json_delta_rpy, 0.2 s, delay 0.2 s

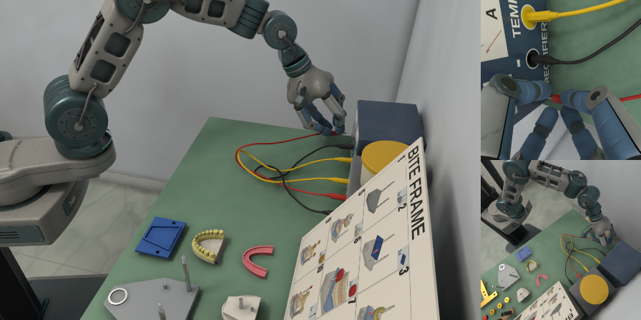R 762 125 60, 49 -11 -86, -43 83 -35, 22, tips 0 -29 158, 13 0 159, 0 13 159, -18 0 157. Base. Camera 533 -683 607, 1 78 -62, 100 -3 -2

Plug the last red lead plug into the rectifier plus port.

{"arm": {"position": {"x": 6.5, "y": -1.4, "z": -0.3}, "rotation": {"roll": -0.1, "pitch": 0.2, "yaw": 0.0}, "grip": 0.04}}
